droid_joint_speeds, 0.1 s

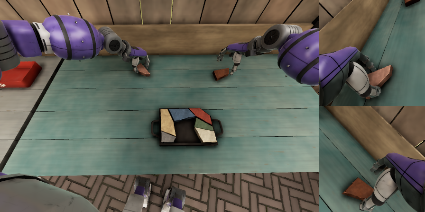R joints 99 33 -81 59 86 -46 -12, 682 -170 66, 2 1 -100, 83 56 2, 81, tips 16 -1 124, 23 94 125, 7 94 125, -10 41 66. L joints 107 51 -107 83 83 -28 6, 602 234 22, 2 -1 -100, -87 50 -2, 38, tips 15 -18 124, 24 -69 126, 6 -72 125, -10 -40 64. Torso joints 430. Base. Head 15 60. Camera 151 17 476, 48 13 -86, 26 -97 0

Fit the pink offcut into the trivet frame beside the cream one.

[0.00, 0.01, 0.00, 0.02, -0.01, 0.00, 0.01, 0.16, 0.000, 0.000, 0.000, 0.000, 0.000, 0.000, 0.000, 0.000, 0.000, 0.000, 0.000, 0.000, 0.07, 0.05, 0.03, 0.08, -0.01, -0.09, 0.03, 0.76, 0.000, 0.000, 0.000, -0.004, 0.022, -0.012, 0.000, 0.000, 0.000, 0.000, 0.000, -0.012, 0.000, 0.000, 0.000, 0.00, 0.00, 0.00]
